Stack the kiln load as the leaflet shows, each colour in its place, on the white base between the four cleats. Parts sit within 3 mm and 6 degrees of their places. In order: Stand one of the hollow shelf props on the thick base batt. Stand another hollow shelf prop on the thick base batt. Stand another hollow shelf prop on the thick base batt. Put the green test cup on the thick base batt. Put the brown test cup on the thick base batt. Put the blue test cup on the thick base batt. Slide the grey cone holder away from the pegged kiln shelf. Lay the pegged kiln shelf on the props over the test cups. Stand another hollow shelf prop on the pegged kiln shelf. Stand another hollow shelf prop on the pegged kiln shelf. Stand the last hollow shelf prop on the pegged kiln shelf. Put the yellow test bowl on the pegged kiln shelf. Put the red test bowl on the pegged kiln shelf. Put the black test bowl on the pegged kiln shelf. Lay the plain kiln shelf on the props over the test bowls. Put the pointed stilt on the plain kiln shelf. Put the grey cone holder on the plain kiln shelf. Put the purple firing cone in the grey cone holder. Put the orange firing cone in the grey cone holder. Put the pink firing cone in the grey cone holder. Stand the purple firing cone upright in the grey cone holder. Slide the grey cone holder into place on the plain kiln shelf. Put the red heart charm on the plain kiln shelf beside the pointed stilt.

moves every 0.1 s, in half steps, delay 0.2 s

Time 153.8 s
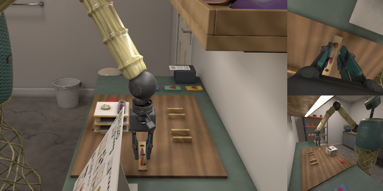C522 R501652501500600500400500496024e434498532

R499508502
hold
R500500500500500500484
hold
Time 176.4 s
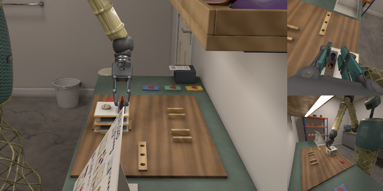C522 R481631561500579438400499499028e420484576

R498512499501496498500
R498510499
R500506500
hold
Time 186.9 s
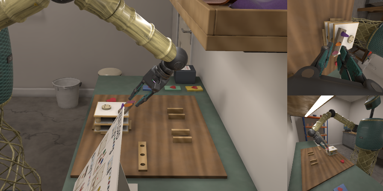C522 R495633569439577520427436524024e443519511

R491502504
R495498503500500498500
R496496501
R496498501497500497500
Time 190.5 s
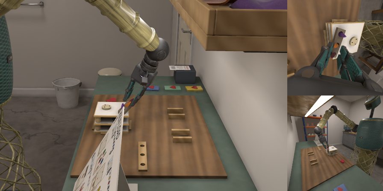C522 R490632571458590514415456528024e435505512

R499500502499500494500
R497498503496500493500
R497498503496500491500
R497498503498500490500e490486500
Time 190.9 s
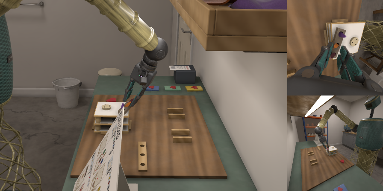C522 R490633571460591514414458528024e434504512

R496498501498498490500e489488498
R496498501498500490500
R495498503496500493500
R495498503496500493500
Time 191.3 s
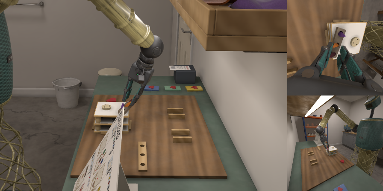C522 R489632571467594511411466529024e431500513

R497498503496500491500
R496498501498500490500
R496496501498500490500
R494498501496500491500
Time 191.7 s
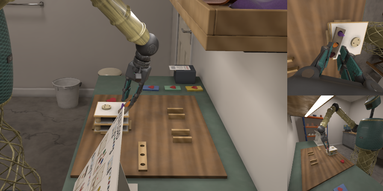C522 R488632572473596509409472530024e429496515

R495498503496500491500
R497498503498500492500
R496500501498500492500
R496500501496500491500
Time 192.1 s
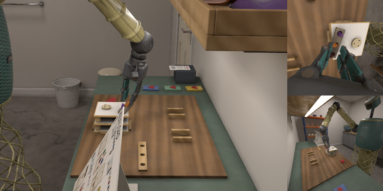C522 R487632572480598507407479530024e427492518

R495498503496500491500
R493498506498500490500
R494498501498500490500e490486509
R496500499496500493500
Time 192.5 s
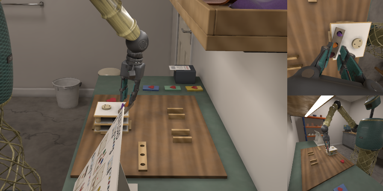C522 R487632572486599505406485531024e425489521

R496500501496500493500
R495500503498500490500
R495498503498500490500
R494498501498500492500
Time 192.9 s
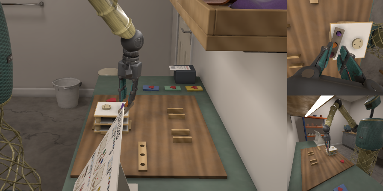C522 R486632572493600502405492531024e422485525

R496500501497500495500
R499500502
hold
hold
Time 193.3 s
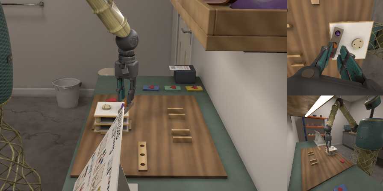C522 R485632573498600501405498531024e420482529

hold
hold
R501502496500500498516
R503504487499502496500
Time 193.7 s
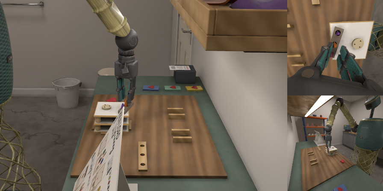C522 R485632573498600500405498531024e420482529

R502510481
R499518480
R498526484e510512491
R498528490e514514497
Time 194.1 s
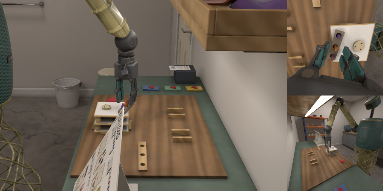C522 R485633570500600500405500532040e421483528

R499520496e511510502
R498510500e505504503
hold
hold
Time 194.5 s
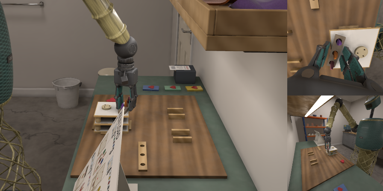C522 R485638568500600500405500532040e423485528

hold
R500500500500500500493
hold
hold
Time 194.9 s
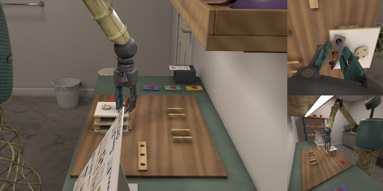C522 R485639568500600500405500532037e423485528

hold
R500498500500500500494
hold
R500500502500500500497
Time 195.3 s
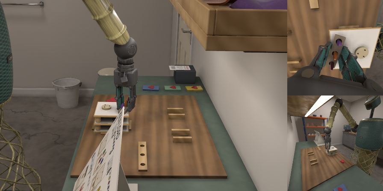C522 R485638568500600500405500532028e423485528

R499500502
R498500500500500500493
hold
R500500500500500500493
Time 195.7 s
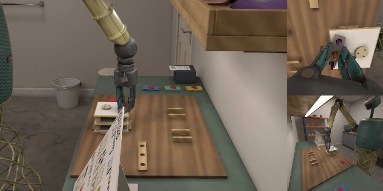C522 R485638568500600500405500532028e423485528

hold
R500500502500500500504
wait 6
R498494500500498500500
R498492500500494500500
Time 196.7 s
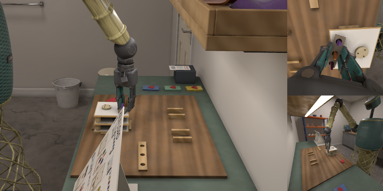C522 R485639568500600500405500532027e423485528

R494492501500488500500
R490496502500480500500
R490498500500476500500
R488500501502474500500e498504474
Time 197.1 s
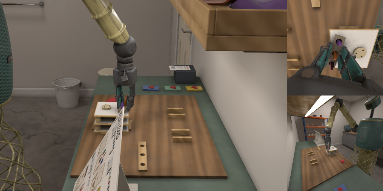C522 R484637568500600500403500523027e422485526

R488498503502474500500e497506472
R490498502500476500500e499506478
R492500502500484500500
R494500501500490500500
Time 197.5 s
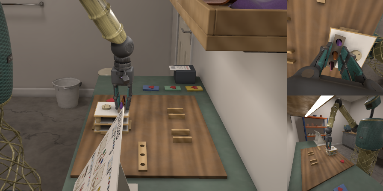C522 R481637568500600501400500504027e422485521

R496500501500494500500
R498498500500496500500
hold
hold
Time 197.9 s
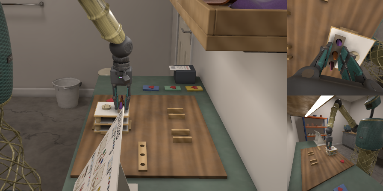C522 R481637568500600501400500499027e421486520

hold
R500502502
R502506501
R502506501
R500504500500500500510
hold
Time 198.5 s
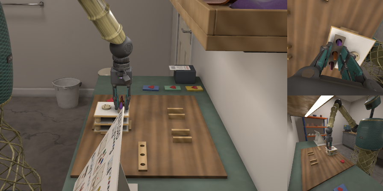C522 R481638569500600501400500499027e422486521

R498500500
hold
hold
hold
